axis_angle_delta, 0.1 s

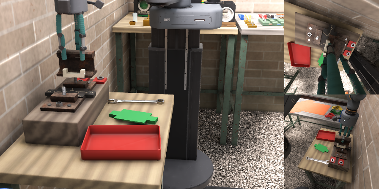R 520 -298 223, 1 -1 -100, -51 -86 1, 54. Base. Camera 1583 81 521, -92 -14 -37, -14 99 -1

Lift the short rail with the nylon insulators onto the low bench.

position: -4.0 2.9 0.4; rotation: 0.49 0.87 0.00 1.4; gripper: 3.0
